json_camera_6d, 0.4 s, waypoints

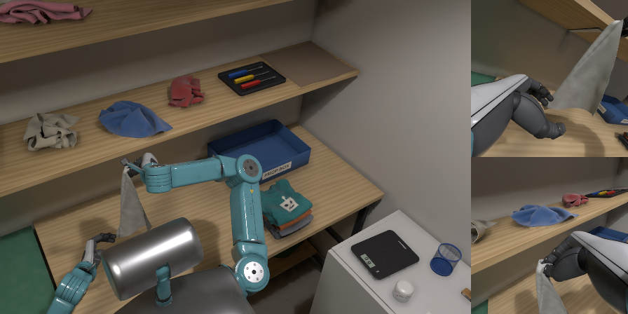R -321 44 1296, -74 32 59, 32 -61 73, 0, tips 15 44 123, 22 51 126, 4 44 124. L -370 275 1331, 65 -5 75, 67 51 -55, 51, tips 15 -14 124, 21 -80 125, 4 -80 125. Base. Camera 1311, 4 -76 -65
{"right": {"position": [-0.321, 0.044, 1.296], "rotation": [-0.591, -0.729, -0.345, 0.320, -0.605, 0.729], "gripper": 0.000, "thumb": [0.015, 0.044, 0.123], "index": [0.022, 0.051, 0.126], "middle": [0.004, 0.044, 0.124]}, "left": {"position": [-0.370, 0.275, 1.331], "rotation": [0.355, -0.860, -0.366, 0.667, 0.507, -0.545], "gripper": 0.051, "thumb": [0.015, -0.014, 0.124], "index": [0.021, -0.080, 0.125], "middle": [0.004, -0.080, 0.125]}, "base": [0.000, 0.000, 0.000]}

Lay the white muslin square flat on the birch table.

{"right": {"position": [-0.321, 0.044, 1.295], "rotation": [-0.590, -0.730, -0.345, 0.321, -0.605, 0.729], "gripper": 0.000, "thumb": [0.020, 0.075, 0.106], "index": [0.018, 0.025, 0.112], "middle": [0.005, 0.035, 0.118]}, "left": {"position": [-0.292, 0.227, 1.361], "rotation": [0.231, -0.852, -0.470, 0.714, 0.477, -0.513], "gripper": 0.046, "thumb": [0.015, -0.016, 0.124], "index": [0.021, -0.078, 0.125], "middle": [0.004, -0.078, 0.125]}, "base": [0.000, 0.000, 0.000]}
